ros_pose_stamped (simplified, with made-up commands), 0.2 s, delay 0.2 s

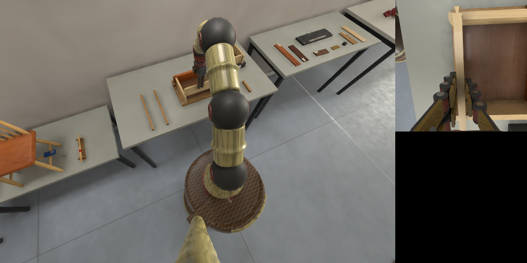R 608 -364 156, -2 1 -100, 96 -28 -2, 11. Base. Camera 28 146 994, 33 -28 -90, -64 -77 0
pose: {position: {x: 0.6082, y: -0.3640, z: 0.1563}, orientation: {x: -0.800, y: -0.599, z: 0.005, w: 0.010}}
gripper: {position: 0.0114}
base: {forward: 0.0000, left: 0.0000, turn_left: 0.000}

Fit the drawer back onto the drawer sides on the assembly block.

pose: {position: {x: 0.6076, y: -0.3635, z: 0.1434}, orientation: {x: -0.800, y: -0.599, z: 0.006, w: 0.012}}
gripper: {position: 0.0000}
base: {forward: -0.0001, left: 0.0001, turn_left: 0.000}
